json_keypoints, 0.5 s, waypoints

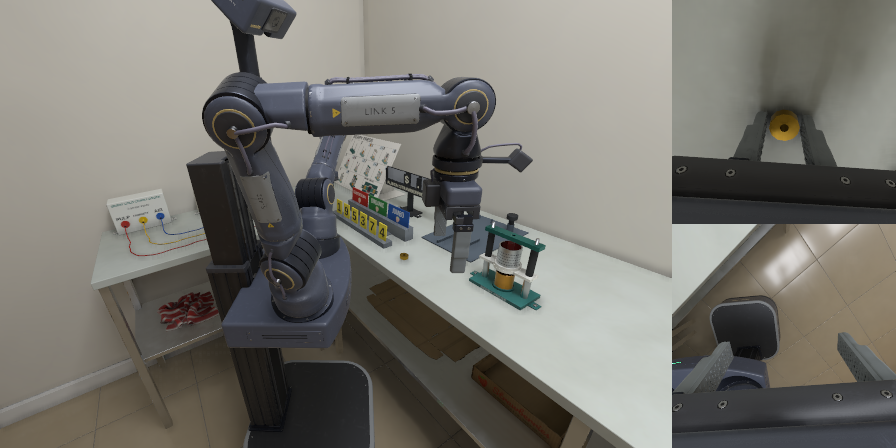R 364 -315 315, 0 0 -100, 0 -100 0, 110. L 38 759 14, 0 0 -100, 83 56 -1, 35. Base. Camera 226 -788 588, -9 90 -43, 100 7 -6
{"right": {"points": [364.2, -314.7, 434.6, 364.1, -249.7, 314.6, 364.0, -379.7, 314.6]}, "left": {"points": [38.6, 759.5, 134.2, 60.6, 774.5, 14.1, 15.5, 743.8, 14.3]}, "base": [0.0, 0.0, 0.000]}

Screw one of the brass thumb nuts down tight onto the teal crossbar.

{"right": {"points": [364.7, -315.3, 434.3, 364.7, -250.1, 314.4, 364.6, -380.1, 314.3]}, "left": {"points": [38.6, 759.8, 157.9, 56.9, 771.9, 37.8, 19.6, 747.0, 38.0]}, "base": [0.5, 0.6, -0.001]}
